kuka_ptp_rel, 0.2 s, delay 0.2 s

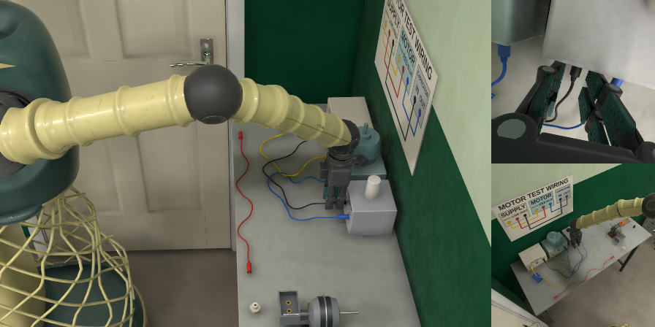R joints 115 18 28 80 -45 -49 36, 877 -195 61, 0 0 -100, -11 -99 0, 28. Torso joints 696. Camera 458 -1335 1323, 11 72 -69, 99 -15 0

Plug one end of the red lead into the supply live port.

PTP_REL {A1 2.30, A2 0.06, A3 0.54, A4 5.10, A5 -1.94, A6 1.09, A7 -0.95}
GRIP(36.2)
SET_torso({t1 -0.9})
